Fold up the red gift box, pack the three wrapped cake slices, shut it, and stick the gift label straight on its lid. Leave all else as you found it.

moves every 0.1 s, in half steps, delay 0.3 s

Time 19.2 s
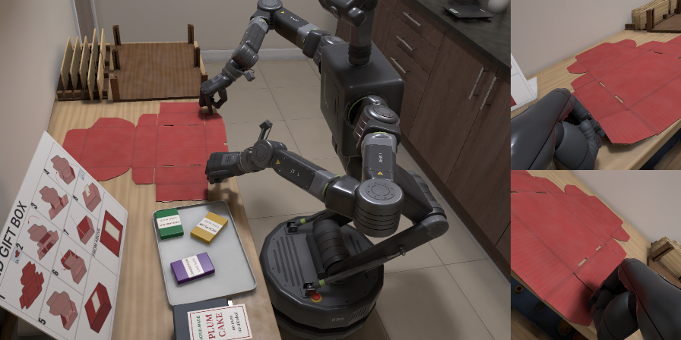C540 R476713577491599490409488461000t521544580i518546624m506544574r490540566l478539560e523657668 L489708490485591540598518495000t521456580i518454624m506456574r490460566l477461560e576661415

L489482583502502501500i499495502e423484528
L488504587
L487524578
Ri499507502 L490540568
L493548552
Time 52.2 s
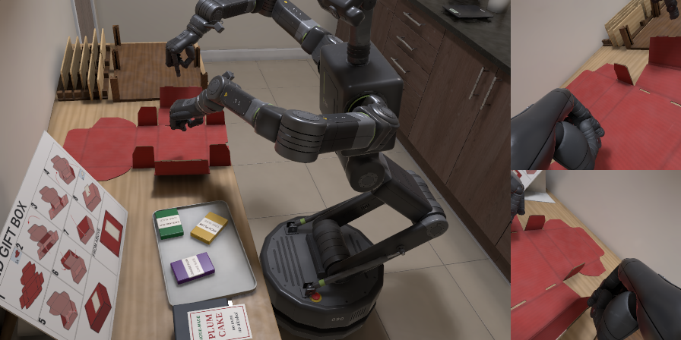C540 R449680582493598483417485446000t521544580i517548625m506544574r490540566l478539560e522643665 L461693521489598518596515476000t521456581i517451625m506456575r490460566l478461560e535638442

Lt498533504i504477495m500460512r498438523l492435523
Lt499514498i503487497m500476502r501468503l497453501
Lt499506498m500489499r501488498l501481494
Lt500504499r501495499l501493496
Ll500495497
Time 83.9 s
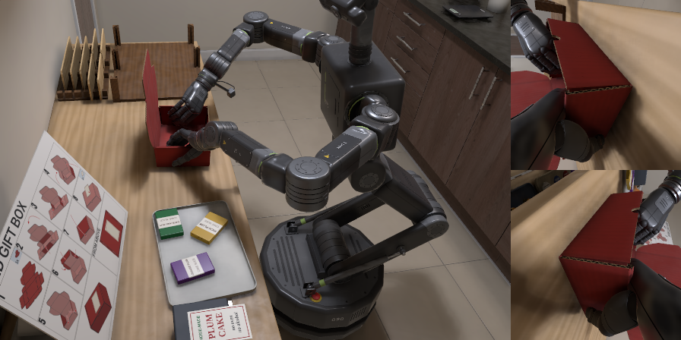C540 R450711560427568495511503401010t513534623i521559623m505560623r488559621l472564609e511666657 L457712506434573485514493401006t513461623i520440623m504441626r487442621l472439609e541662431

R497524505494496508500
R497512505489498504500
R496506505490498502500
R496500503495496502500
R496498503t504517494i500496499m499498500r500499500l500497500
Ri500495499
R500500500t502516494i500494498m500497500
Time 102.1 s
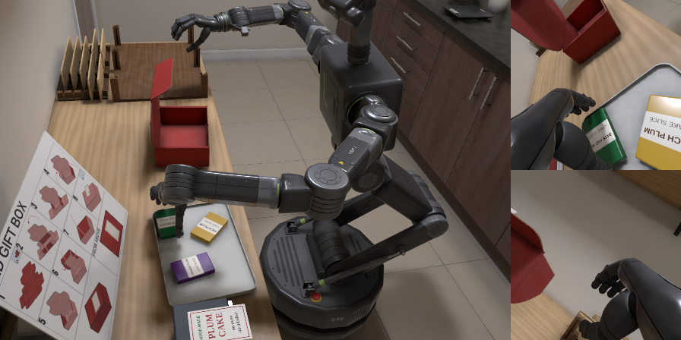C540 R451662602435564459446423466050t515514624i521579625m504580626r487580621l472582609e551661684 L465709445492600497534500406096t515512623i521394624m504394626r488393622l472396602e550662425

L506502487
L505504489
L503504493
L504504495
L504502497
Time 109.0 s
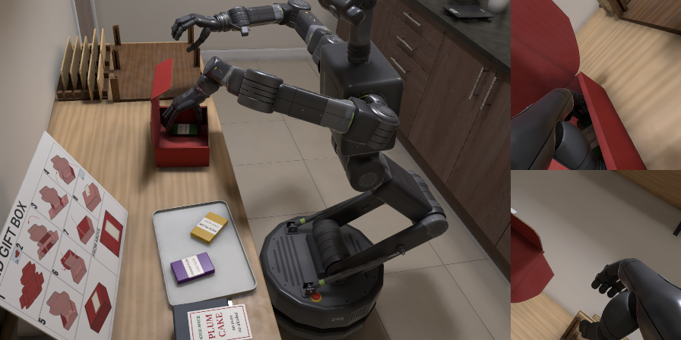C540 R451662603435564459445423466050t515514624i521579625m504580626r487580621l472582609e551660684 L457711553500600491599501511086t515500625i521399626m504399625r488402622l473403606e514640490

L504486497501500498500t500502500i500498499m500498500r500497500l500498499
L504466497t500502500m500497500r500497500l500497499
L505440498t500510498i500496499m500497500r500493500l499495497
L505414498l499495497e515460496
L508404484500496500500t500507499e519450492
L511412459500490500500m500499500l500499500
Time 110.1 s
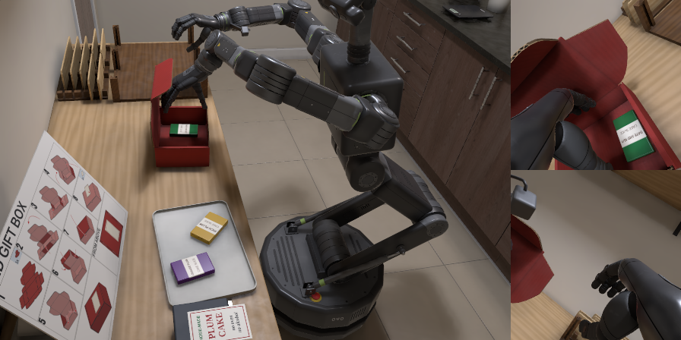C540 R451662603435564459446423466050t515514624i521579625m504580626r487580621l472582609e551661684 L459688543502600491598500520096t515512623i521396625m504394625r487393621l472397603e519628483

L516492390499474497500
L515492388499474497500e533496434
L515492388500474500500e538492438
L517490389500472500500
L519492390498472499500
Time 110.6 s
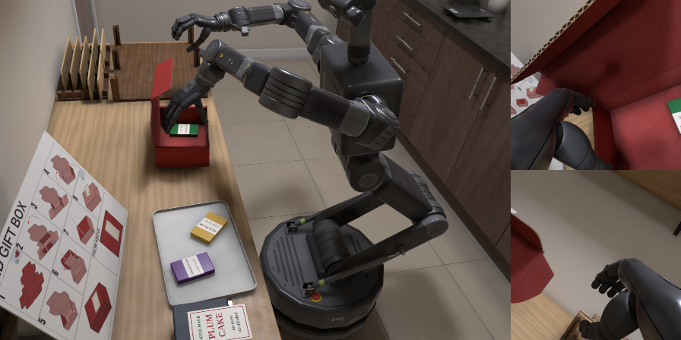C540 R451662602435564459446423466050t515514624i521579625m504580626r487580621l472582609e551661684 L463686515504600492591500542096t515512623i521396625m504394625r487393621l472396602e526625464

L523498391498474499500
L527506391500474500500e542508444
L534512395500474500500
L539516394500472500500
L542520398498472499500
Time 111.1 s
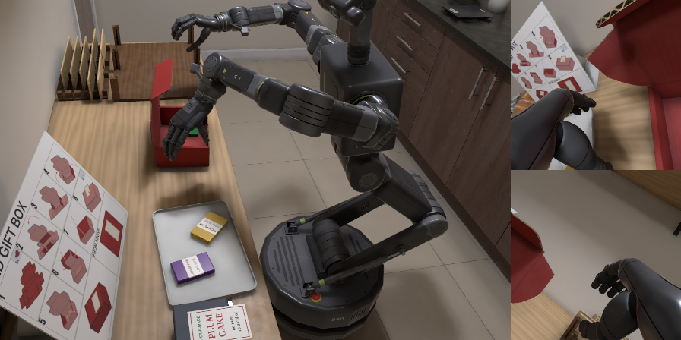C540 R451662602435564459446423466050t515514624i521579625m504580626r487580621l472582609e551661684 L468685487506600493578500563096t515512623i521396625m504394625r487393621l472395602e537626448

L541520400498474499500e546520453
L540520402500474500500e550520455
L537518407500476500500e548522459
L534516419500478500500e542518467
L527514438498484499500e532516475
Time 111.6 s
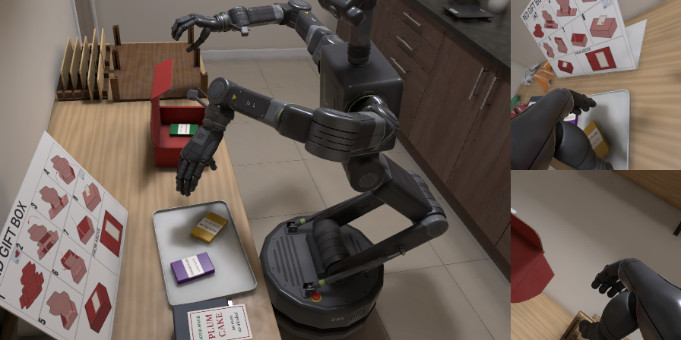C540 R451662602435564459445423466050t515514624i521579625m504580626r487580621l472582609e551661684 L478690461507600495561500579096t515512623i521396625m504394625r487393621l472395602e550630434

L517508459498490499500
L509502480
L504498495500498500500
L502498501
hold
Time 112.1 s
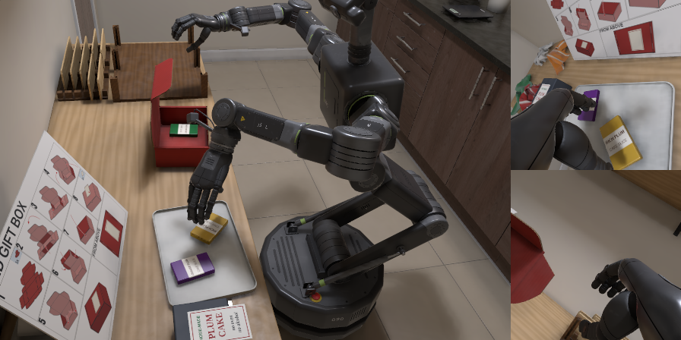C540 R451662602435564459445423466050t515514624i521579625m504580626r487580621l472582609e551660684 L485694444508600496548500588096t515512623i521396625m504394625r487393621l472395602e560635425

hold
hold
L500524500
L497552501499502502500
L496568500
L497564501e485538495
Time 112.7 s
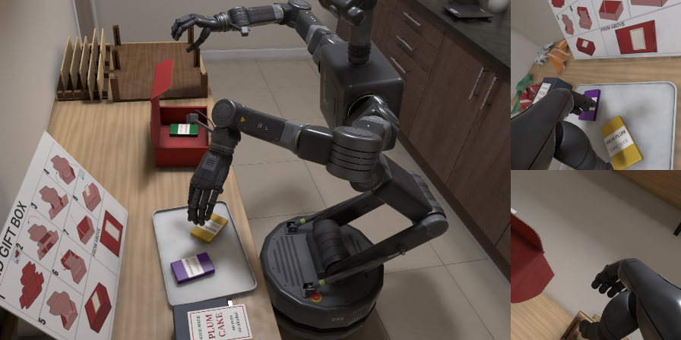C540 R451662602435564459445423466050t515514624i521579625m504580626r487580621l472582609e551660684 L485694444508600496548500588096t515512623i521396625m504394625r487393621l472395602e560635425

L500552500
L503540499
L503520499
hold
hold
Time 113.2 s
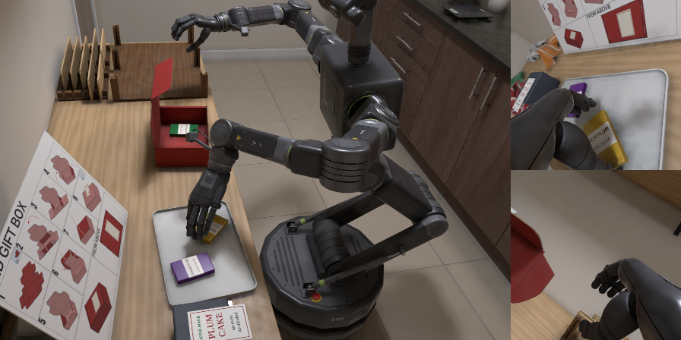C540 R451662602435564459445423466050t515514624i521579625m504580626r487580621l472582609e551661684 L484709444508600496549500587096t515512623i521396625m504394625r487393621l472395602e556642424

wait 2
Lt500495502i500506501m500505500r500506500l500504503
Lt500489502i500511501m500511500r500512500l500508505
Lt500488501i500511500m500512500r500512500l500508505
Lt500489500i500504499m500511500r500505500l500507503
Lt501495502i500495500m500497500r500499500l500501500
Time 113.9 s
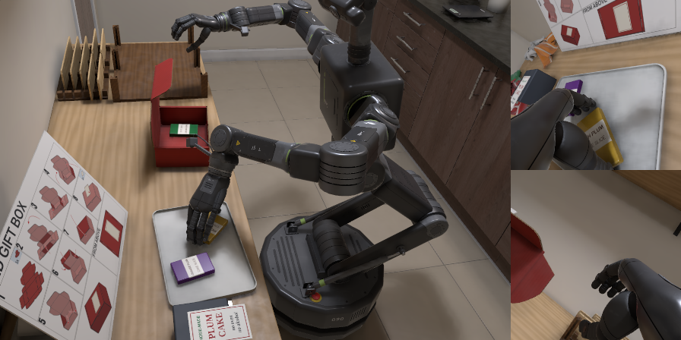C540 R451662602435564459445423466050t515514624i521579625m504580626r487580621l472582609e551661684 L484711444507600496549500587096t515510624i521400626m504396625r487396621l472397603e556644424

Lt501490503i499498501m500497500
Lt500487502i499504502m500500501r500501500
Lt499489502i499506502m500504501r500504501
L502484501m500505500r500503501
L502462501t499489501i500505501
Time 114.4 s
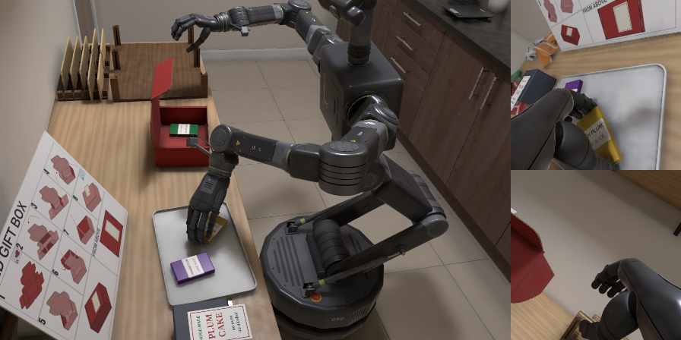C540 R451662602435564459445423466050t515514624i521579625m504580626r487580621l472582609e551661684 L484711444507600496549500587089t516504625i521399626m504401625r487402621l473407608e556644424

L497434512500504500500r500501500
L491416529500510500500i500506501m500505500
L480414557500518500500t500488501m500506500l499498499e482458525
L470430581500526500500e468456536
L465446598500532500500e457460544
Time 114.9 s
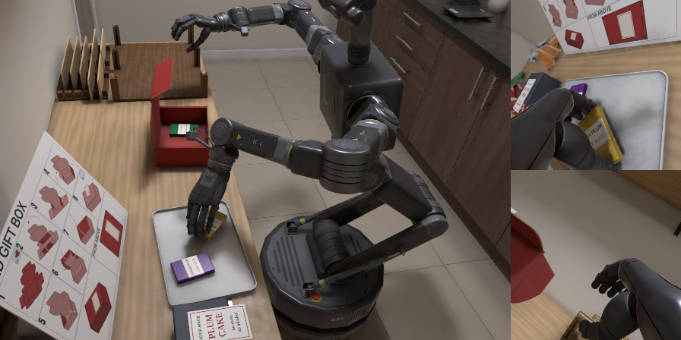C540 R451662602435564459446423466050t515514624i521579625m504580626r487580621l472582609e551661684 L484705445507600495549500587087t515503625i521401626m504402626r487404622l473406607e557642424

L464460605500534500500e454468547
L468470609500534500500i501506501
L473482613500534500500
L477492613500532500500
L478496616500534500500e451488557
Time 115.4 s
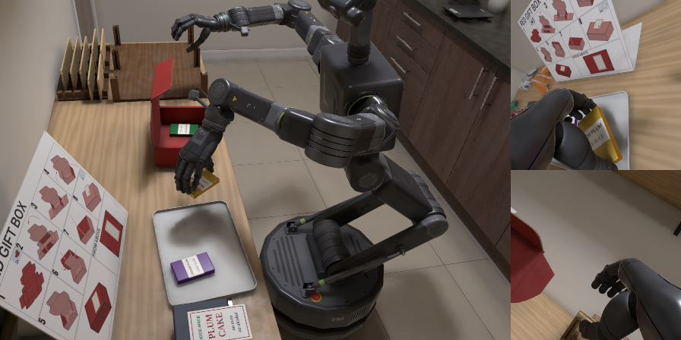C540 R451662602435564459445423466050t515514624i521579625m504580626r487580621l472582609e551661684 L474687468506600493570500571086t515503625i521401626m504402626r487404622l473408608e546630436

L478498618502534501500e454488560
L480498617502532501500e455492563
L479498614502532501500e456496565
L479498614502532501500e459498569
L483504611500532500500e459506569
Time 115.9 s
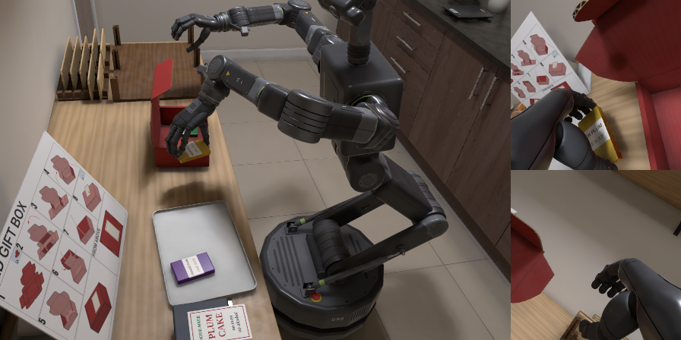C540 R451662602435564459445423466050t515514624i521579625m504580626r487580621l472582609e551661684 L467686498504600492588500547086t515503625i521402626m504402625r487404622l473408608e533628451

L484512610500532500500e461512568
L484512599501528503500e467512566
L490514582501524503500e474512554
L495508553502516501500
L498500523
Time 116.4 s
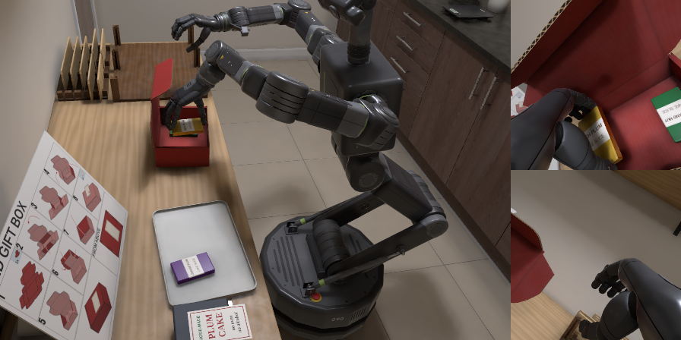C540 R451662602435564459446423466050t515514624i521579625m504580626r487580621l472582609e551660684 L462687525503600491597500523086t515503625i521402626m504402625r487404622l473408608e524628466

hold
hold
hold
L497532496
L492566494
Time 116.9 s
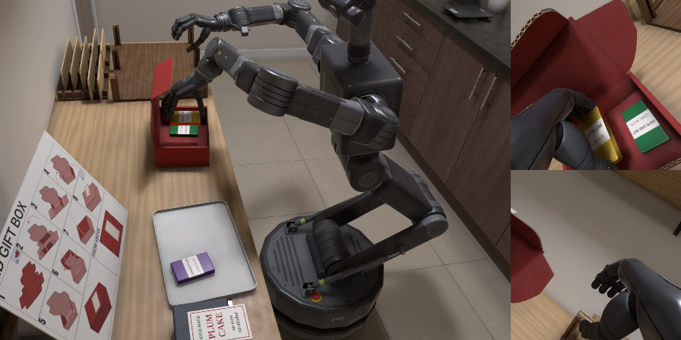C540 R451662602435564459446423466050t515514624i521579625m504580626r487580621l472582609e551660684 L460690537501600491599500511086t515503625i521402626m504402625r487404622l473408608e520630473

L494588495502500501500e483540503
L497582496
L503564499
L504546500
L503522499
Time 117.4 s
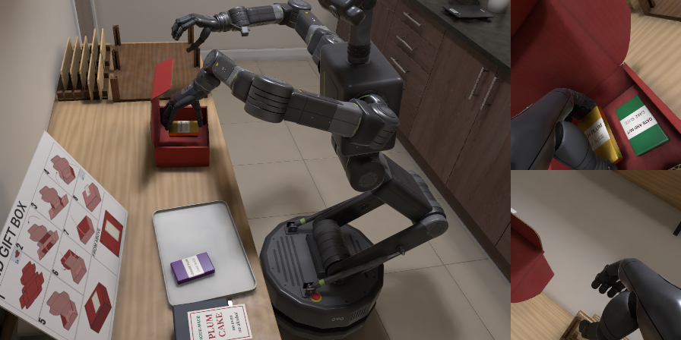C540 R451662602435564459445423466050t515514624i521579625m504580626r487580621l472582609e551661684 L458701537501600491599500512086t515503625i521402626m504402625r487404622l473407608e518636473

Lt499488501
hold
hold
L502498496t499494501i500503501m500503500r500501500l500499500
Lt501500500i500499500m500500501r500501500l500500501
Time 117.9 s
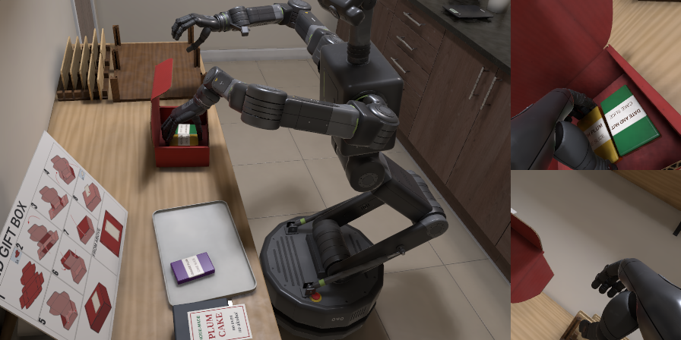C540 R451662603435564459446423466050t515514624i521579625m504580626r487580621l472582609e551661684 L458712537500600492599501511086t515503625i522402626m504402625r487403622l473407608e516641474

L502496496t500501500m500499500r500499500l500499500
L503490499500500500500t500501500i500498500m500498500r500498500l500499499
L503474499t500502501i500498500m500498500r500497500l500497499
L504454500t500502500i500498500m500497500r500496500l500497499
L505426498t500505499i500496499m500493500r500492500l500494498e512462497
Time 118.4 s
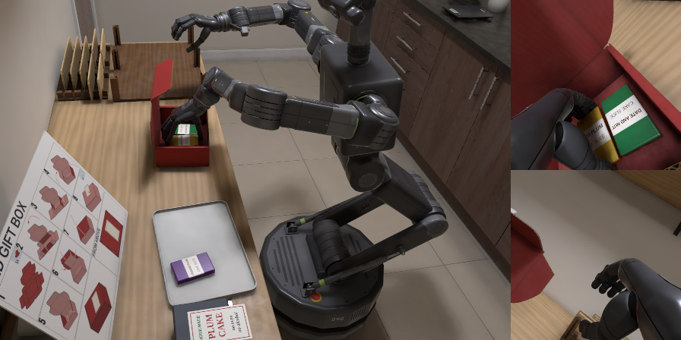C540 R451662602435564459445423466050t515514624i521579625m504580626r487580621l472582609e551661684 L458712537500600492599501511089t515505624i522401626m504401626r487403621l473407608e516641474

L507408494t500505499r500493500l499491495e519452498
L509404471500498500500e526452477
L514422442500496500500i499498499e533462454
L517446413500494500500
L518476396501492498500t500501500
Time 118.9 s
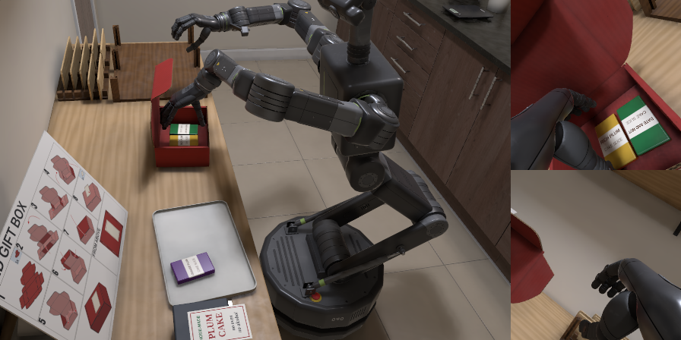C540 R451662602435564459446423466050t515514624i521579625m504580626r487580621l472582609e551661684 L459696536500600491599501512096t515510624i522396625m504394626r487394622l473400605e519634473

L516488390501490498500i500497499
L516488390500490500500e547502423
L519490390498492499500e551500429
L519490390498492499500
L518492387500492500500
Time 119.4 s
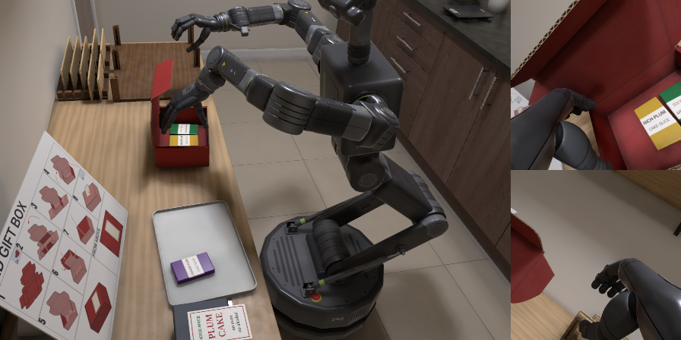C540 R451662602435564459446423466050t515514624i521579625m504580626r487580621l472582609e551661684 L463686512501600492598500518096t515512623i521397625m504394626r487393622l473399604e529630456

L517498389500490500500
L517502389500490500500e559518441
L517506389500490500500e559522446
L516510390500492500500e560526449
L516514390498492499500e557528454
